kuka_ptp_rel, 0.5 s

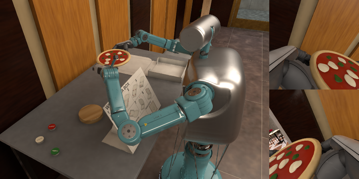R joints 72 48 -45 105 79 -49 74, 580 -106 318, 0 90 -44, 100 -3 -5, 96, tips 15 -12 123, 21 95 127, 4 106 126. L joints 74 37 -48 105 68 -51 83, 581 36 318, -1 -90 -43, -100 -1 4, 96, tips 17 7 123, 21 -106 124, 4 -106 125. Torso joints 259. Base. Camera 118 923 885, 26 -76 -59, -95 -31 -2

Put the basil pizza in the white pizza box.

R: PTP_REL {A1 0.01, A2 -0.05, A3 -0.02, A4 -0.06, A5 -0.01, A6 -0.01, A7 -0.02}
R: SET_index({index_x -0.5, index_y 1.3, index_z -0.2})
L: PTP_REL {A1 -0.01, A2 0.00, A3 0.00, A4 -0.06, A5 0.05, A6 0.03, A7 -0.07}
SET_base({forward -4.9, left -12.7, turn_left -0.11})
